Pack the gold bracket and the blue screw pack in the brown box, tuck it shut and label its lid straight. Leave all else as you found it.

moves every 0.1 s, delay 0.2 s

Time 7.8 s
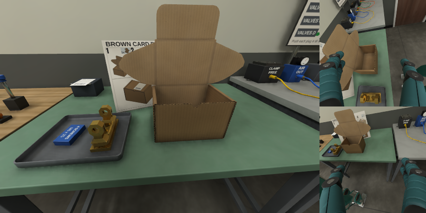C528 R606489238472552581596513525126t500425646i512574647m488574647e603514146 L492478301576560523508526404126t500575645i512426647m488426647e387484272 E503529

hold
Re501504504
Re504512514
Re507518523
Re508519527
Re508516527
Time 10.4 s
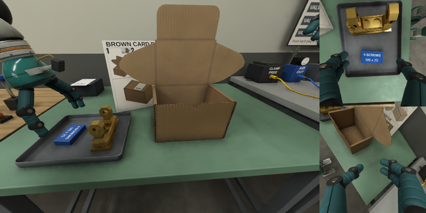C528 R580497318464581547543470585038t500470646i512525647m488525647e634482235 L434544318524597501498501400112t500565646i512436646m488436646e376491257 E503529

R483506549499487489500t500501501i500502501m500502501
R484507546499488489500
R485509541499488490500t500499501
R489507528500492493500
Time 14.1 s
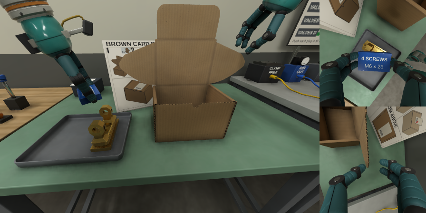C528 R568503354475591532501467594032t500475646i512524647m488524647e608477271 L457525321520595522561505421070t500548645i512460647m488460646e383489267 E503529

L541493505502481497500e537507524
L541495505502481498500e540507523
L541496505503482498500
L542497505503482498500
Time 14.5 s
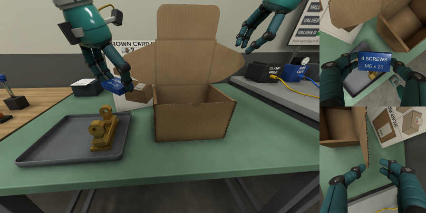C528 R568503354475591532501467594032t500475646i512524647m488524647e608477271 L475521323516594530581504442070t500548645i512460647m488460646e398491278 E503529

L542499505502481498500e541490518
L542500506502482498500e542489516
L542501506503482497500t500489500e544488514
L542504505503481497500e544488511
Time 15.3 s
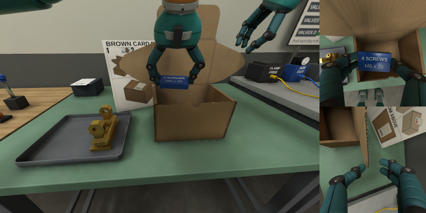C528 R568502354474591532501467594032t500475646i512524647m488524647e608477271 L512522328501591541600502494070t500548645i512461646m488461646e436485292 E503529

L509501502501496499500e509492501
Le502496501
hold
hold
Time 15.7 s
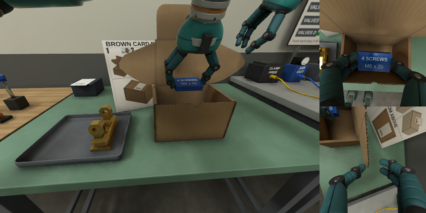C528 R568502354474591532501467594032t500475646i512524647m488524647e608477271 L520524330497591542600500508070t500548645i512461646m488461646e448483292 E503529

hold
hold
hold
L502516504
L505532509
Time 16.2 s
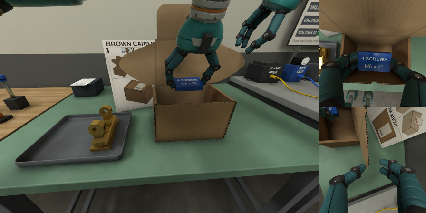C528 R568502354474591532501467594032t500475646i512524647m488524647e608477271 L520524330497591542600500507070t500548645i512461646m488461646e449482292 E503529

L505539511
L503539512
L502540513
L501539513
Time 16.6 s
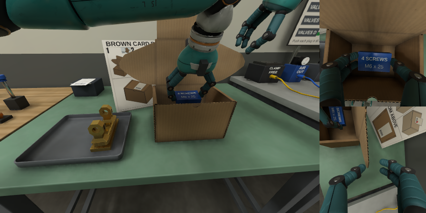C528 R568503354474591532501467594032t500475646i512524647m488524647e608477271 L521537334497591542600500508070t500548645i512461646m488461646e450487291 E503529

L501533511
L500527508
L500520506
L500515503
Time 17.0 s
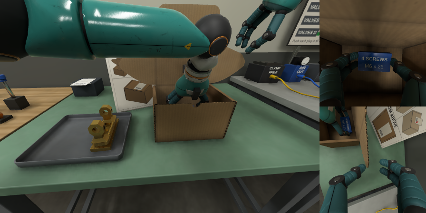C528 R568502354474591532501467594032t500475646i512524647m488524647e608477271 L522552338497591542600500508070t500548645i512461646m488461646e453494288 E503529

L500508501
hold
L500501500
hold
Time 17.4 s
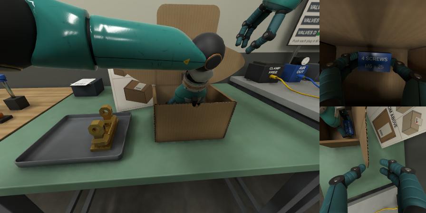C528 R568502354474591532501467594032t500475646i512524647m488524647e608477271 L522558340497591542600500507070t500548645i512461646m488461646e455496287 E503529

Lt500491500i500506499m500506499
Lt500497500i500502500m500502500
L500500500t500501500i500499500m500499500
L500498500t500502500i500498500m500498500
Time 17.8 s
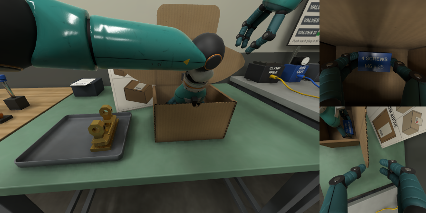C528 R568503354474591532501467594032t500475646i512524647m488524647e608477271 L522558340497591542600500507071t500548645i512461646m488460646e455496287 E503529

L500493499500501500500t500503500i500497500m500497500
L500480493500507500500t500504500i500496500m500496500
L501468487499514501500t500511500i500485500m500485500
L501462485499517501500t500518500i500479500m500478500e481486507
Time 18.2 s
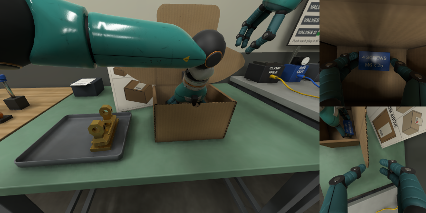C528 R568502354474591532501467594032t500475646i512524647m488524647e608477271 L522556340498591542600500505076t500551645i512458647m488458646e454496287 E503529

L501461485499517501500t500521500i500476500m500473500
L500461485499518501500t500512501i500480500m500484501
L499460487499518501500m500491500
L495461488498518501500t500503500m500496500
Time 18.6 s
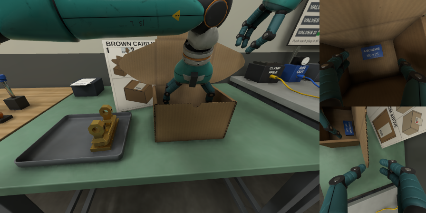C528 R568502354474591532501467594032t500475646i512524647m488524647e608477271 L523539333507591541598501480121t500572646i512434647m488432647e446490290 E503529

L489463489498518501500t500502499
L478469490498518501500
L469479491498518501500
L462490493499517500500
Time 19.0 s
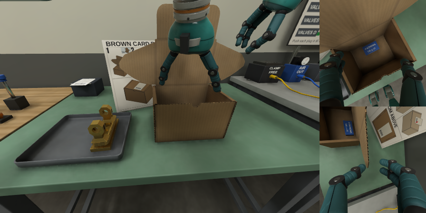C528 R568502354474591532501467594032t500475646i512524647m488524647e608477271 L519522327517592536588502453126t500575646i512426647m488426647e438481293 E503529

L459498494499517500500
L458504495498518501500
L458507495498518501500
L459509494499518501500e460507482
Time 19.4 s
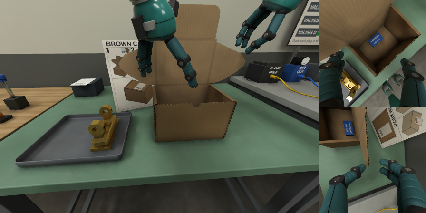C528 R568502354474591532501467594032t500475646i512524647m488524647e608477271 L505518324524592530575502434126t500575645i512426647m488426647e418478290 E503529

L460511494499518501500
L460513494498518501500
L461512494499518501500
L460514493499518501500
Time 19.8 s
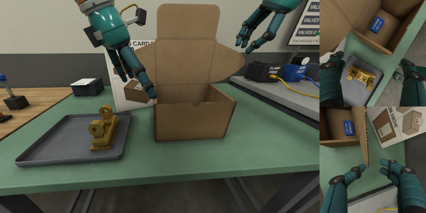C528 R568502354474591532501467594032t500475646i512524647m488524647e608477271 L484523321531593520551501414126t500575645i512426647m488426647e400480282 E503529

L462516493499518501500
L465519494499517501500
L471519495499515501500
L482513496499510501500
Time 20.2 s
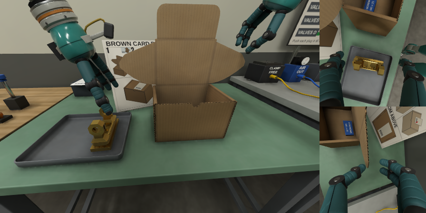C528 R568502354474591532501467594032t500475646i512524647m488524647e608477271 L467529318534594510526501403126t500575645i512426647m488426647e386481272 E503529

L493505499
L498501500500501501500
L500501500
hold
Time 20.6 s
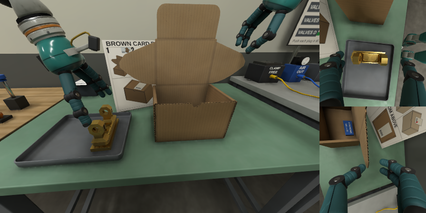C528 R568502354474591532501467594032t500475646i512524647m488524647e608477271 L461534317534594505514500401126t500575645i512426647m488426647e382482267 E503529

hold
L497511503500501500500t500495500i500504500m500505500
L495522505500502500500t500488500i500512500m500512500
L498525504t500488500m500511500
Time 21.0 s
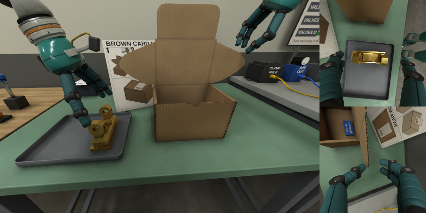C528 R568502354474591532501467594032t500475646i512524647m488524647e608477271 L461534317534594505514500401126t500575645i512426647m488426647e382482268 E503529

L501521501t500490500i500509499m500510499
L502516500t500493500i500509499m500510500
L502510500t500495500i500503500m500504500
Lt500495500i500504500m500499500
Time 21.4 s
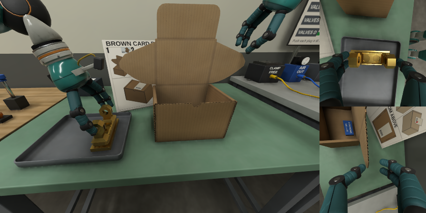C528 R568502354474591532501467594032t500475646i512524647m488524647e608477271 L460545318534594504512500401104t500561646i512440647m488440647e383487267 E503529

Lt500504500i500502500m500503500
L500500500t500495502i500510501m500511501
Lt500484502i500518501m500519501
Lt500477501i500520501m500520501
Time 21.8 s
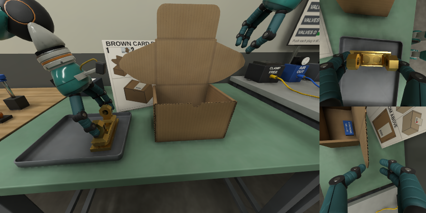C528 R568502354474591532501467594032t500475646i512524647m488524647e608477271 L460546318534594504512500401100t500559646i512442647m488442647e383488267 E503529

Lt500477501i500523500m500523500
L500498500500499500500t500476500
L501488500500494500500t500477500i500522500
L501475500500489499500t500478500m500522500
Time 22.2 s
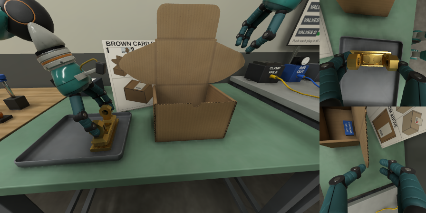C528 R568502354474591532501467594032t500475646i512524647m488524647e608477271 L460546318534594505512500401095t500557647i512444647m488444647e383488267 E503529

L502465501500485499500t500480500i500521500m500521500
L504461500500482500500t500481500i500520500
L508460500500481500500m500520500
L510461501500481500500t500482501i500519500m500519500
